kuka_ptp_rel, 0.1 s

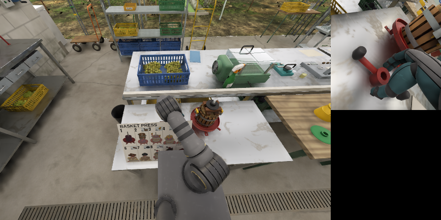R joints -35 65 -21 86 -20 48 128, 490 38 26, -1 0 -100, 2 -100 0, 52, tips 13 7 105, 18 71 105, 3 71 105. Torso joints 586. Base. Camera 13 157 808, 58 -2 -82, -4 -100 0

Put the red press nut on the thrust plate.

GRIP(52.4)
